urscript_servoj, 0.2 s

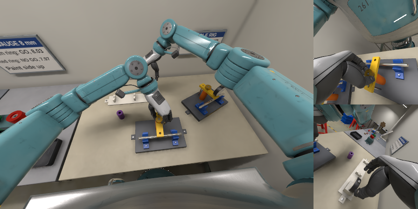R joints 91 9 -77 48 111 -77 -56, 573 -8 947, -12 0 -99, -4 100 1, 66, tips 15 6 125, 21 87 125, 4 87 125. L joints 72 12 -66 97 95 -88 -54, 359 -41 918, 0 0 -100, 70 72 0, 19, tips 21 -28 124, 19 -65 125, 4 -60 124. Torso joints 266. Base. Head -6 55. Camera 158 -8 1309, 57 -6 -82, -10 -99 0
servoj([1.5949, 0.1552, -1.3394, 0.8337, 1.9302, -1.3481, -0.9709]) # right
rq_move(80) # right
set_thumb([0.015, 0.006, 0.125]) # right
set_index([0.021, 0.087, 0.125]) # right
set_middle([0.004, 0.087, 0.125]) # right
servoj([1.2539, 0.2083, -1.1600, 1.6990, 1.6624, -1.5295, -0.9451]) # left
rq_move(204) # left
set_thumb([0.021, -0.028, 0.124]) # left
set_index([0.019, -0.065, 0.125]) # left
set_middle([0.004, -0.060, 0.124]) # left
set_torso([0.266])
set_base([0.000, 0.000, 0.0000])
set_head([-0.1048, 0.9554])

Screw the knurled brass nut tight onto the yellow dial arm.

servoj([1.5943, 0.1568, -1.3394, 0.8370, 1.9301, -1.3471, -0.9696]) # right
rq_move(79) # right
set_index([0.022, 0.087, 0.125]) # right
set_middle([0.004, 0.088, 0.125]) # right
servoj([1.2583, 0.2049, -1.1598, 1.6979, 1.6683, -1.5373, -0.9525]) # left
rq_move(243) # left
set_thumb([0.012, -0.059, 0.111]) # left
set_index([0.020, -0.040, 0.115]) # left
set_middle([0.004, -0.054, 0.122]) # left
